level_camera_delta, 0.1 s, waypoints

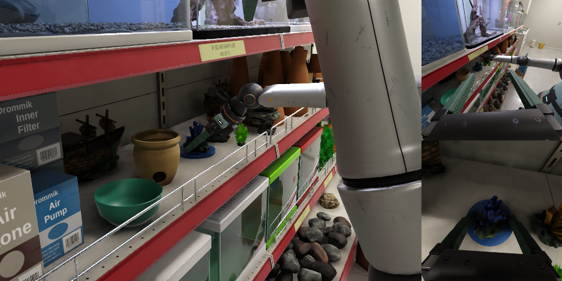R -45 345 1110, -67 68 30, 40 0 92, 80. L 95 -16 540, 4 26 96, 99 -12 0, 80. Camera 369, 0 29 96, 100 0 0

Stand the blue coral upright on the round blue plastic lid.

R519481491500500499500 L500500500
